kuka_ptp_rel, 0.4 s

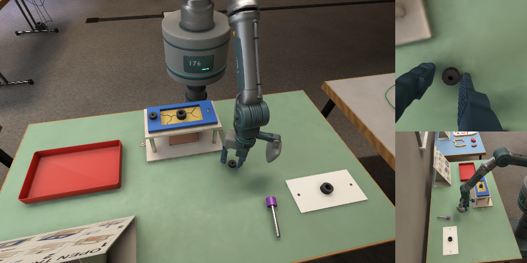R joints -9 65 77 0 37 30, 675 107 28, 1 0 -100, 36 93 1, 42. Torso joints 251. Base. Camera 1069 -74 695, -64 5 -77, 7 100 1

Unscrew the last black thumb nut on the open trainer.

PTP_REL {A1 2.34, A2 -9.87, A3 7.09, A4 -0.12, A5 2.80, A6 20.44}
